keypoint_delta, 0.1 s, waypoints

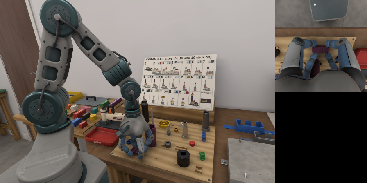R -45 423 532, 0 100 1, -32 -1 95, 45, tips 0 -32 157, 30 0 158, 0 32 157, -30 0 157. Base. Camera 446, -3 31 95, 99 11 0

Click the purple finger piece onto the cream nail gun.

R500496501495500515506500481t500506498i489500496m500490497r510500496 B500500500
